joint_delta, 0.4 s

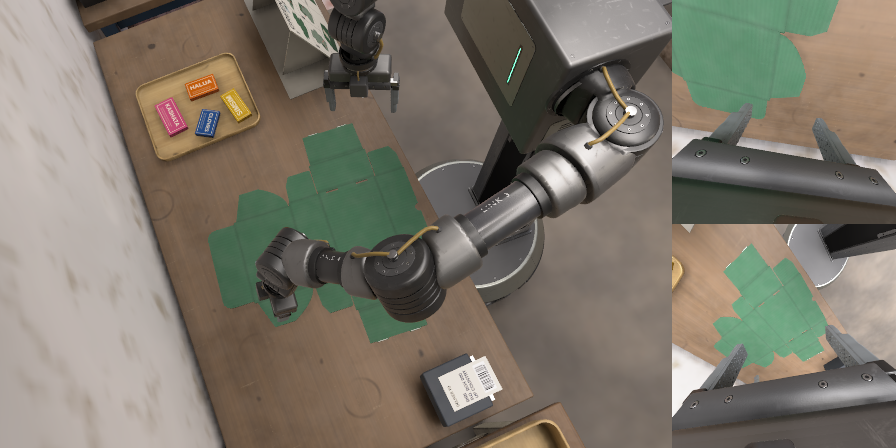R joints 112 10 -96 131 -69 11 -32, 359 -46 373, 0 10 -100, -91 42 4, 110. L joints 87 18 -121 67 -49 2 141, 658 202 144, 20 -7 -98, 5 100 -6, 85. Torso joints 868. Base. Camera 557 524 1325, -6 -35 -94, -94 34 -6

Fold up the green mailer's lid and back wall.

R431544429499507407893500 L501500500501499501500500 T499 B500500500
